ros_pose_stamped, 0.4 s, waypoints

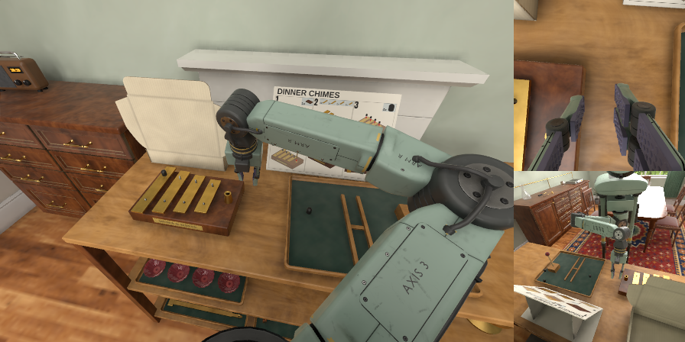R 703 -47 116, 31 -8 -95, -25 -97 0, 31. Base. Camera 240 -11 533, 75 -10 -65, -13 -99 0
pose: {position: {x: 0.7030, y: -0.0474, z: 0.1157}, orientation: {x: 0.979, y: -0.124, z: 0.162, w: 0.019}}
gripper: {position: 0.0306}
base: {forward: 0.0000, left: 0.0000, turn_left: 0.000}

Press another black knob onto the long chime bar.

pose: {position: {x: 0.6444, y: -0.1965, z: 0.0908}, orientation: {x: 0.958, y: -0.241, z: 0.151, w: 0.040}}
base: {forward: -0.0001, left: -0.0001, turn_left: 0.000}
